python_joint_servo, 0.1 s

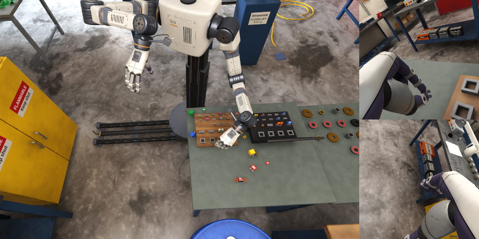R joints 113 18 -84 100 -103 94 -98, 521 19 1379, 0 0 -100, 100 0 0, 96, tips 15 -12 123, 21 106 124, 4 106 125, -13 107 122, -28 104 102. L joints -7 17 32 98 66 -68 -44, 466 390 968, 24 -30 -92, -92 23 -32, 0, tips 15 -36 124, 17 -53 125, 6 -45 65, -10 -42 58, -22 -41 52. Torso joints 891. Base. Camera 943 439 2019, -43 -26 -86, -46 89 -4
right.servo_j([1.972, 0.310, -1.474, 1.753, -1.795, 1.632, -1.716])
right.gripper.move(0.096)
right.move_thumb(0.015, -0.012, 0.123)
right.move_index(0.021, 0.106, 0.124)
right.move_middle(0.004, 0.106, 0.125)
right.move_ring(-0.013, 0.107, 0.122)
right.move_little(-0.028, 0.104, 0.102)
left.servo_j([-0.116, 0.294, 0.555, 1.714, 1.149, -1.191, -0.776])
left.gripper.move(0.000)
left.move_thumb(0.015, -0.036, 0.124)
left.move_index(0.017, -0.053, 0.125)
left.move_middle(0.006, -0.045, 0.065)
left.move_ring(-0.010, -0.042, 0.058)
left.move_little(-0.022, -0.041, 0.052)
torso.move(0.891)
base.move(0.000, 0.000, 0.000)

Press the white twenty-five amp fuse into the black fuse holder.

right.servo_j([1.972, 0.310, -1.475, 1.753, -1.796, 1.632, -1.716])
left.servo_j([-0.263, 0.262, 0.600, 1.833, 1.215, -1.124, -1.050])
left.move_thumb(0.016, -0.048, 0.120)
left.move_index(0.019, -0.042, 0.121)
left.move_middle(0.006, -0.045, 0.064)
left.move_ring(-0.011, -0.043, 0.057)
left.move_little(-0.022, -0.042, 0.051)
